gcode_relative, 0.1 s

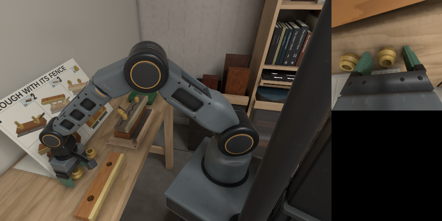R 478 299 15, 0 0 -100, -35 94 0, 76. Base. Camera -30 461 580, 47 -66 -59, -82 -57 -2

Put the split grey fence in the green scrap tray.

G91 G1 X-0.1 Y0.2 Z16.1 A-0.7 B-0.3 C1.0 S75.7
